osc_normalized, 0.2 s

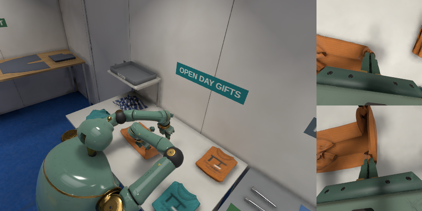R 504 32 115, 41 0 -91, 4 -100 2, 3. L 672 24 117, 28 0 -96, 6 -100 2, 3. Base. Camera -9 -602 997, 56 61 -56, 76 -65 5

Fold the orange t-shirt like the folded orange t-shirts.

[0.000, 0.000, 0.000, 0.000, 0.000, 0.000, 0.98, 0.000, 0.000, 0.000, 0.000, 0.000, 0.000, 0.97, 0.000, 0.018, 0.000]
